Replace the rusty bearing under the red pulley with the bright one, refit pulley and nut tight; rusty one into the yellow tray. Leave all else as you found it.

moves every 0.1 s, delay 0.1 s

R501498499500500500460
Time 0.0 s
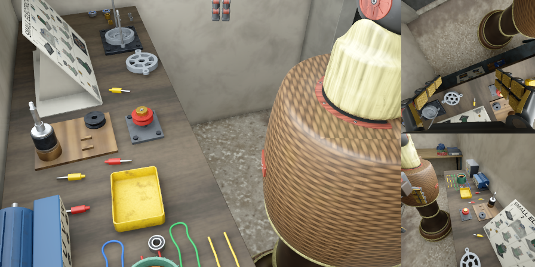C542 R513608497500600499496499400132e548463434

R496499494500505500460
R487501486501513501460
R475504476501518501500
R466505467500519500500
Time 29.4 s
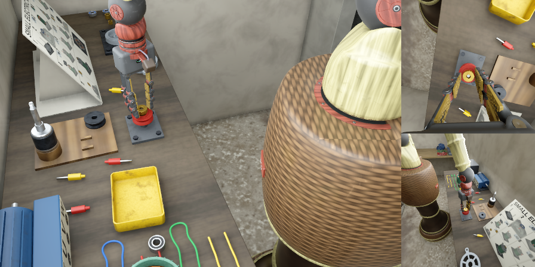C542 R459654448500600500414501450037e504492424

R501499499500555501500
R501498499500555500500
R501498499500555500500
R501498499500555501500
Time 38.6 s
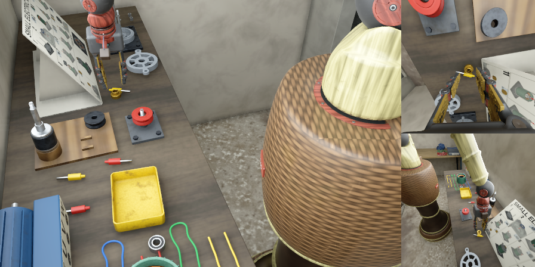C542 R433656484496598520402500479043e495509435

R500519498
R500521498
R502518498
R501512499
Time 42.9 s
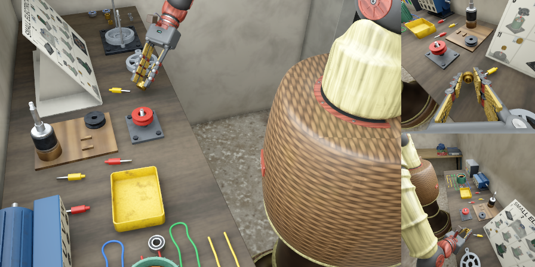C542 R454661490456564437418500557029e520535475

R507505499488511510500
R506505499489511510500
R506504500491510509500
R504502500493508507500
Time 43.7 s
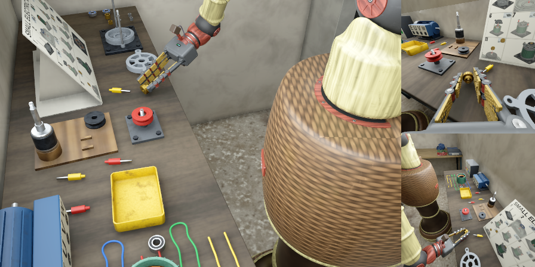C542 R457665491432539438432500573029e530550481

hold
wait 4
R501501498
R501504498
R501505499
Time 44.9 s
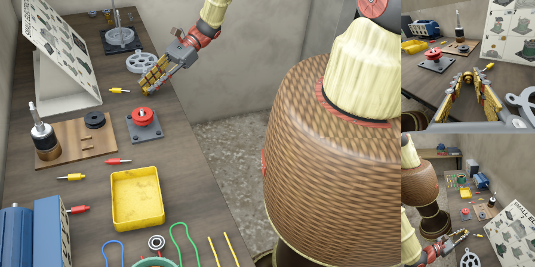C542 R458667491432539438432500574030e530552481

hold
hold
hold
R501498499
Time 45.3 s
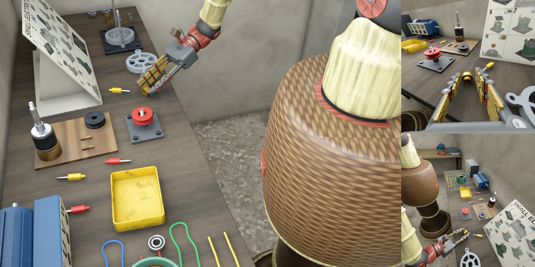C542 R458667491432539438432500574040e530552481

hold
hold
R501497499502500498506
R501495499504500496500
R501493498508500492500
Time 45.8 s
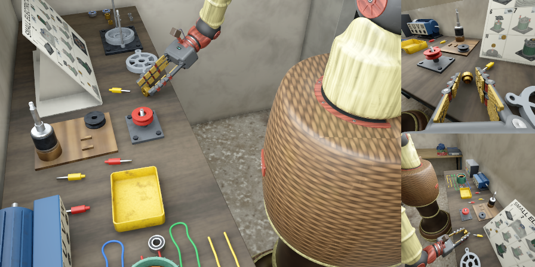C542 R458667491432540438433500574040e529551481

R501492497511500488500
R499490498513500487500
R500492498513499486500
R500493498512499486500
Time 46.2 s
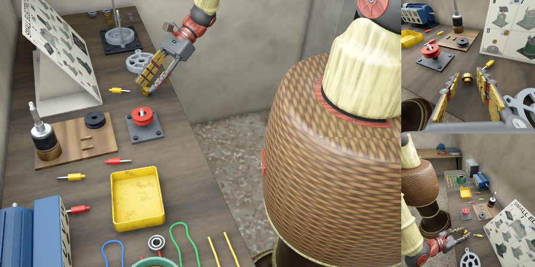C542 R457665490439558446433499574046e527536477

R500493499512500486500
R500494498513500486500
R500494498513500486500
R499495498513500487500
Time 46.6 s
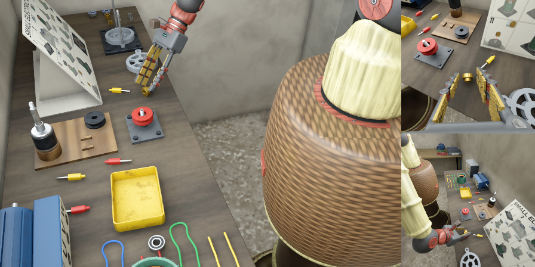C542 R457663490454578457433500574046e521522470

R499496498513500487500
R499496497513499486500
R499496497512499486500
R498496497512500486500
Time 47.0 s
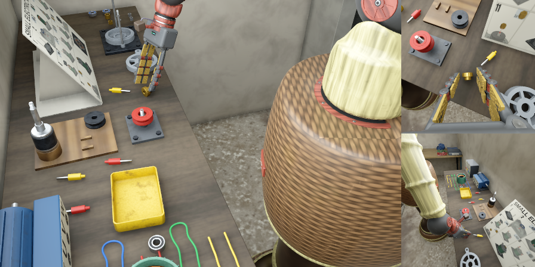C542 R457662489470592473433500574046e515512461

R499497497513500486500
R499497497513500486500
R499497496513500487500
R499498496513500486500
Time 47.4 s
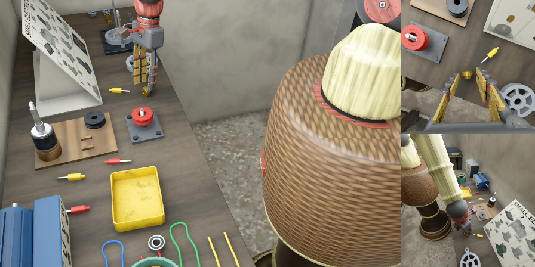C542 R456661488490599490432500574046e507506453

R499498496512500486500
R499499497512500486500
R499499498513500486500
R500499497513500486500
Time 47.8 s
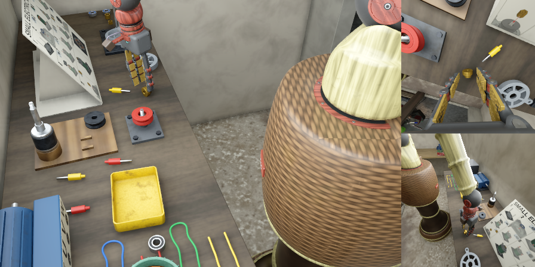C542 R455661487509599508432500574046e498507444

R500499496513500486500
R500499497514500486500
R500499498513500486500
R501500498511500488500
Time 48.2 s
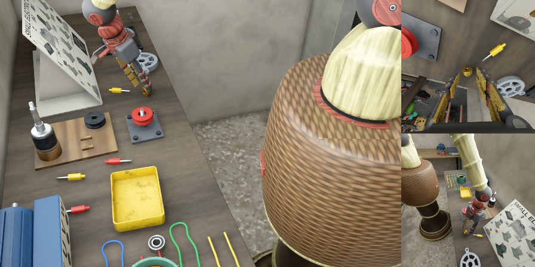C542 R454661486528593526432500574046e490513436

R501499498509500490500
R501498499506500494500
R501498499
hold
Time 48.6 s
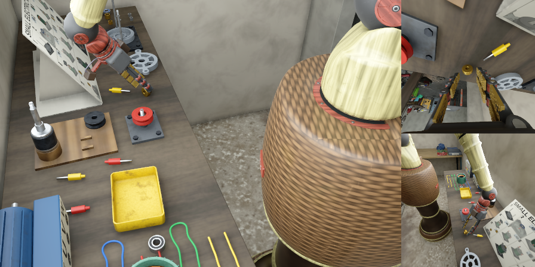C542 R453661486540584537432500574046e484520431

hold
hold
R501498499
R502500499500499500496
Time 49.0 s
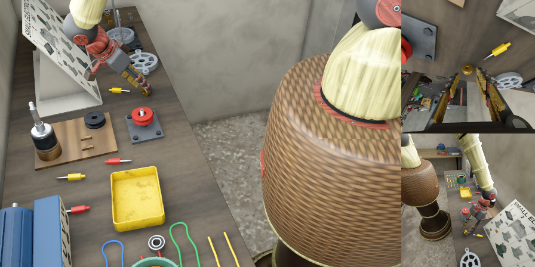C542 R454661486540584537432500574046e484520431

R504505499500498500500
R505508498500497500500
R504508499
R502505499
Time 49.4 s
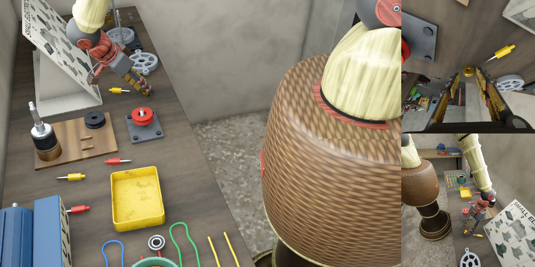C542 R455664486539584538430500572043e484521431

R501504499
R500502499
hold
hold
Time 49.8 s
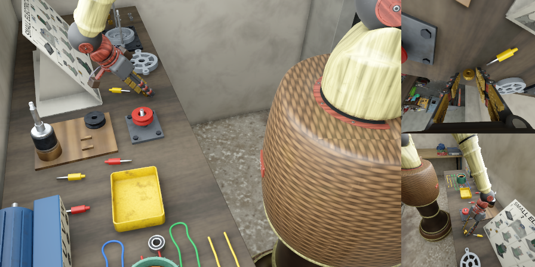C542 R455666486539584538430500571042e483523431

R501497499500500501479
hold
R502498499500500500500
hold
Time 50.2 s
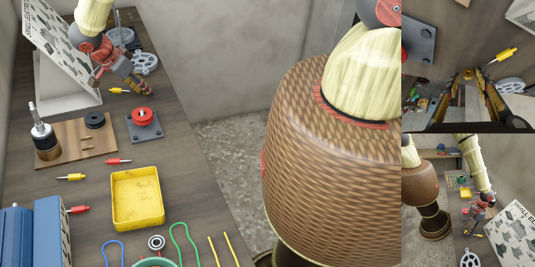C542 R455666486539584538430500571042e484523432

hold
hold
hold
hold
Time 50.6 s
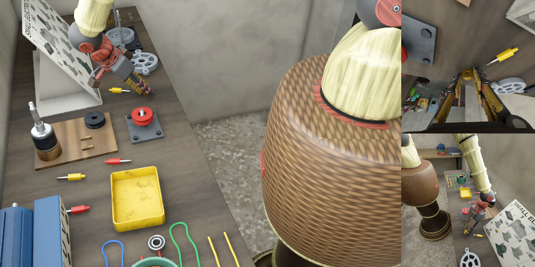C542 R455666486539584538430500571029e484523432

hold
R501498499500500500490
hold
hold
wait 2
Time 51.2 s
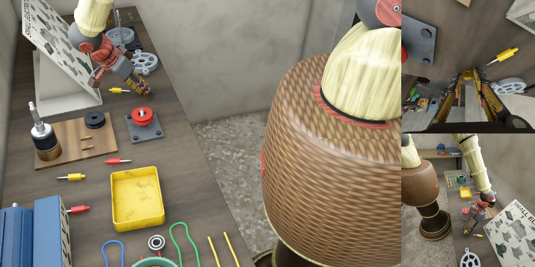C542 R455666486539584538430500571029e484523432

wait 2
R501495499
R501491499500500501500
R501490500496498504500
R502492500492497508500
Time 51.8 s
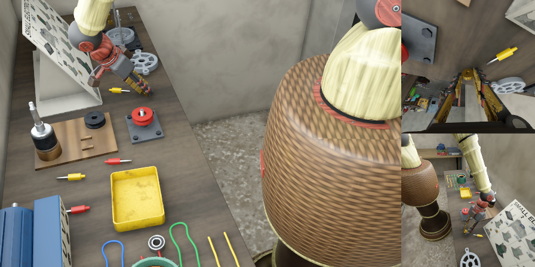C542 R455665486539584538430500571029e484522431

R504494501489496510500
R504494501488494511500
R503494501487494511500
R502494500487494511500
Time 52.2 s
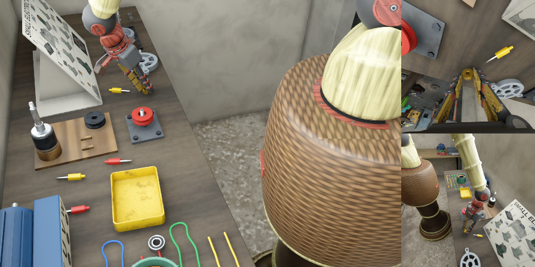C542 R456663486525593528425500567029e491513436

R502495500486495511500
R503496501486495511500
R503497502486494511500
R503497502486494510500
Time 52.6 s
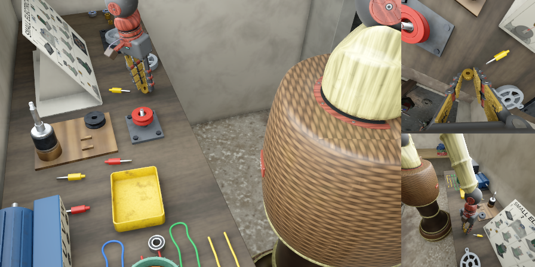C542 R456662487508599510420500560029e498506444

R503498502486494510500
R502499501485494510500
R502500501485494509500
R502501501484494509500
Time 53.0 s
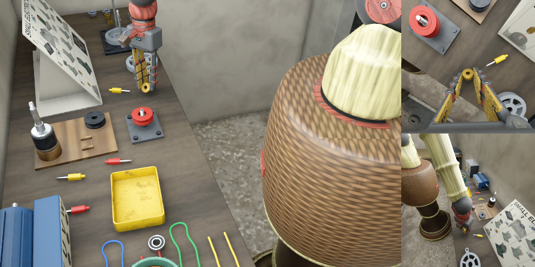C542 R457662488494599490415500553029e505507453

R502502500484494509500
R501502500484495509500
R501502500484495508500
R501503500485494508500
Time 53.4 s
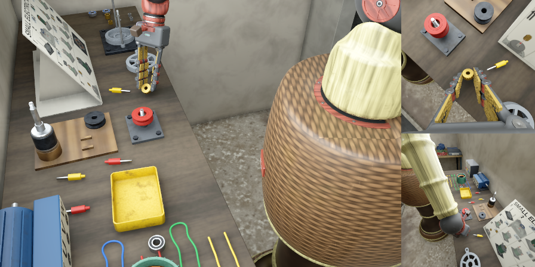C542 R458663488484593467411500546029e510514462

R501503500486495507500
R501502500488496506500
hold
R502499498498499501500
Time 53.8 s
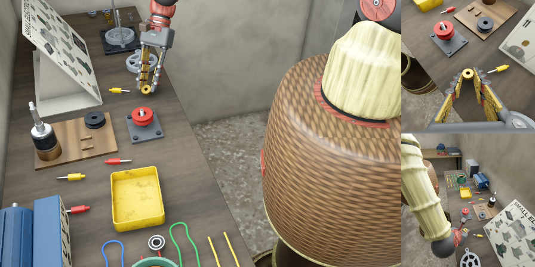C542 R457665489478582448408500539029e513526471

hold
hold
R501500500
R500502500
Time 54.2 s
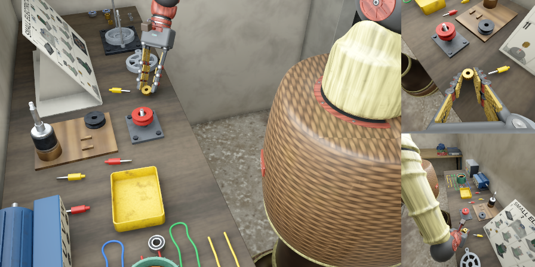C542 R458665489478581446408500538029e513528471

R500503500
R501502499500500500515
hold
hold
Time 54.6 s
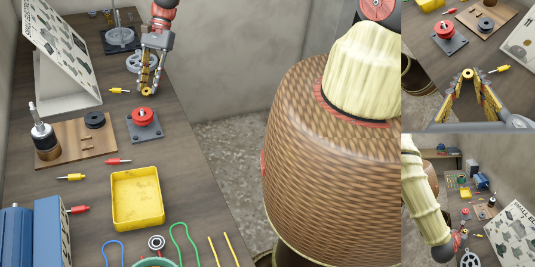C542 R457667489478581446408500538029e513529472

hold
hold
hold
hold
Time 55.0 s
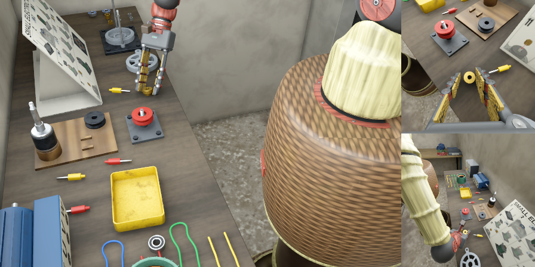C542 R458667489478581446408500538044e513530472

hold
hold
hold
hold
R501485499500500500527
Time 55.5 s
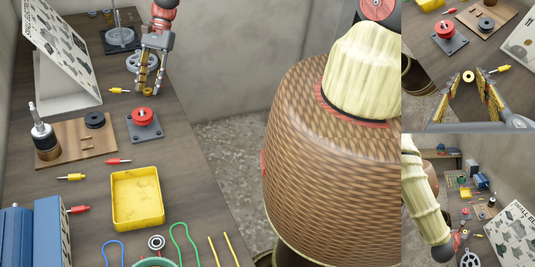C542 R458667489478581446408500538044e513529472

R501472498501499500500
R501461496507496498500
R502460490513492495500
R500461482516490495500
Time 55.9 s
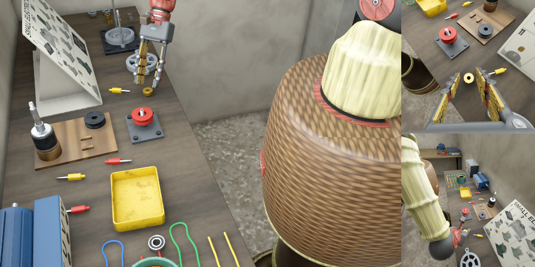C542 R458658488480583449407500536046e513520468

R501468472516489495500
R501477465516489495500
R501486460517490496500
R501493458517490497500
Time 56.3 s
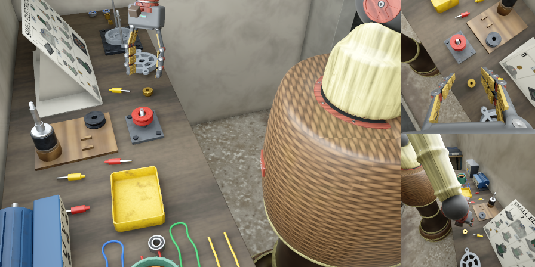C542 R458645478492594468402499522071e511499452

R502497457516489498500
R502500457516489498500
R502504458515489498500
R501513462510486500500
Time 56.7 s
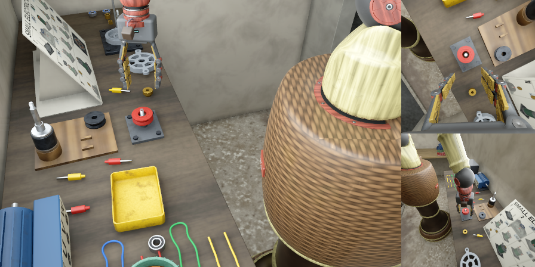C542 R458644461499600491400499507071e507488434

R500522469504483500500
R501528482500481500500
R501527494499481500500
R501522500499484500500
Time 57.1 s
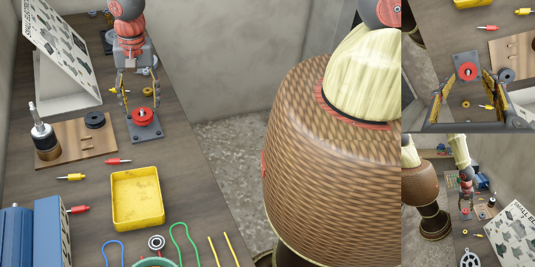C542 R458653448500600501401500483071e501490425

R502515500500488500478
R502506499500493501500
R501500499
hold
